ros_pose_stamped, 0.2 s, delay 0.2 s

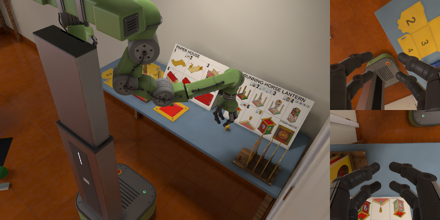R 351 -473 253, 0 -4 -100, 2 100 -4, 14, tips 18 -15 147, 18 15 147, -18 15 146, -18 -15 146. L 336 505 282, 0 0 -100, 84 -55 0, 39, tips 18 28 146, 18 -27 147, -18 -27 147, -18 27 147. Base. Camera -572 -790 1160, 59 44 -68, 62 -78 4
right_pose: {position: {x: 0.3507, y: -0.4731, z: 0.2530}, orientation: {x: -0.011, y: -1.000, z: 0.018, w: 0.000}}
right_gripper: {position: 0.0138}
right_thumb: {thumb_x: 0.0182, thumb_y: -0.0151, thumb_z: 0.1465}
right_index: {index_x: 0.0184, index_y: 0.0146, index_z: 0.1465}
right_middle: {middle_x: -0.0184, middle_y: 0.0148, middle_z: 0.1462}
right_ring: {ring_x: -0.0184, ring_y: -0.0149, ring_z: 0.1463}
left_pose: {position: {x: 0.3361, y: 0.5046, z: 0.2822}, orientation: {x: 0.879, y: 0.476, z: -0.001, w: 0.000}}
left_gripper: {position: 0.0389}
left_thumb: {thumb_x: 0.0184, thumb_y: 0.0275, thumb_z: 0.1463}
left_index: {index_x: 0.0184, index_y: -0.0274, index_z: 0.1467}
left_middle: {middle_x: -0.0184, middle_y: -0.0274, middle_z: 0.1467}
left_ring: {ring_x: -0.0184, ring_y: 0.0274, ring_z: 0.1467}
base: {forward: 0.0000, left: 0.0000, turn_left: 0.000}

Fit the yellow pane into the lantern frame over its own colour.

right_pose: {position: {x: 0.3114, y: -0.5614, z: 0.2558}, orientation: {x: -0.011, y: -1.000, z: 0.028, w: 0.002}}
right_gripper: {position: 0.0140}
right_thumb: {thumb_x: 0.0182, thumb_y: -0.0154, thumb_z: 0.1465}
right_index: {index_x: 0.0184, index_y: 0.0151, index_z: 0.1462}
right_middle: {middle_x: -0.0184, middle_y: 0.0152, middle_z: 0.1462}
right_ring: {ring_x: -0.0184, ring_y: -0.0151, ring_z: 0.1463}
left_pose: {position: {x: 0.3362, y: 0.5043, z: 0.2823}, orientation: {x: 0.879, y: 0.476, z: -0.001, w: 0.000}}
left_gripper: {position: 0.0391}
left_thumb: {thumb_x: 0.0184, thumb_y: 0.0278, thumb_z: 0.1463}
left_index: {index_x: 0.0184, index_y: -0.0277, index_z: 0.1468}
left_middle: {middle_x: -0.0184, middle_y: -0.0277, middle_z: 0.1468}
left_ring: {ring_x: -0.0184, ring_y: 0.0278, ring_z: 0.1468}
